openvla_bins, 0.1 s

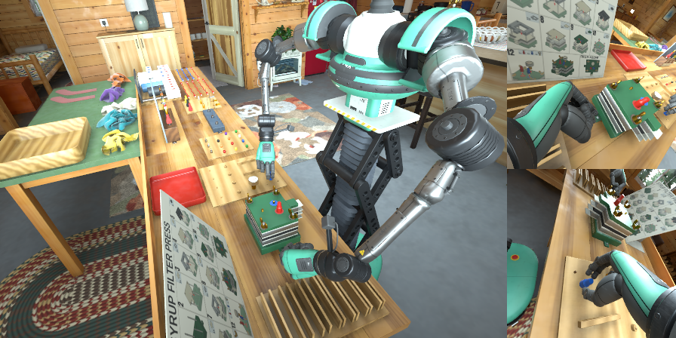R 71 19 1150, 5 81 58, -7 58 -81, 25, tips 15 27 124, 24 67 125, 7 67 125, -9 40 66, -21 39 59. L 107 220 771, 1 -2 100, 96 -27 -1, 0, tips 21 -44 80, 17 -47 124, 7 -44 74, -10 -40 66, -22 -38 60. Base. Camera 719, -5 -81 -58

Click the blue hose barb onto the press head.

128 128 128 128 128 128 68 128 128 128 128 128 128 128 128 128 128 128 128 128 128 128 128 128 128 128 128 128 0 128 128 128 128 128 128 128 128 128 128 128 128 128 128 128 128 128 128
